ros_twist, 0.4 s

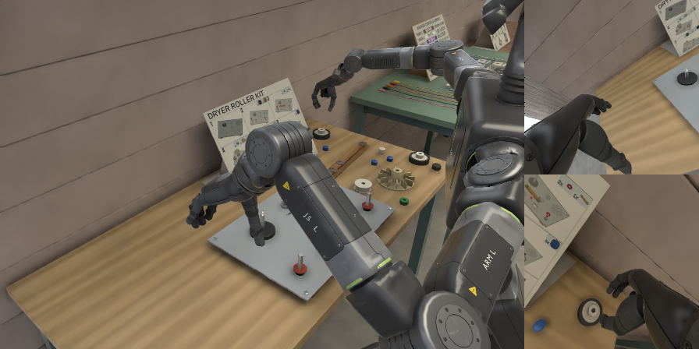R 493 -623 133, 0 1 -100, 95 -31 0, 39, tips 15 20 125, 24 74 125, 7 74 125, -10 40 66, -22 39 60. L 438 378 305, 0 0 -100, -97 25 0, 96, tips 15 12 123, 21 -106 124, 4 -106 125, -13 -107 122, -28 -104 102. Base. Camera 183 909 774, 30 -80 -52, -94 -34 -1

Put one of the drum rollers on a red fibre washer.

right_twist: {linear: {x: 0.004, y: -0.014, z: -0.133}, angular: {x: -0.01, y: 0.02, z: -0.08}}
right_gripper: {position: 0.039}
right_thumb: {thumb_x: 0.000, thumb_y: 0.000, thumb_z: 0.000}
right_index: {index_x: 0.000, index_y: 0.000, index_z: 0.000}
right_middle: {middle_x: 0.000, middle_y: 0.000, middle_z: 0.000}
right_ring: {ring_x: 0.000, ring_y: 0.000, ring_z: 0.000}
right_little: {little_x: 0.000, little_y: 0.000, little_z: 0.000}
left_twist: {linear: {x: 0.001, y: 0.000, z: 0.000}, angular: {x: 0.00, y: 0.00, z: 0.00}}
left_gripper: {position: 0.096}
left_thumb: {thumb_x: 0.000, thumb_y: 0.000, thumb_z: 0.000}
left_index: {index_x: 0.000, index_y: 0.000, index_z: 0.000}
left_middle: {middle_x: 0.000, middle_y: 0.000, middle_z: 0.000}
left_ring: {ring_x: 0.000, ring_y: 0.000, ring_z: 0.000}
left_little: {little_x: 0.000, little_y: 0.000, little_z: 0.000}
cmd_vel: {linear: {x: 0.000, y: 0.000}, angular: {z: 0.000}}
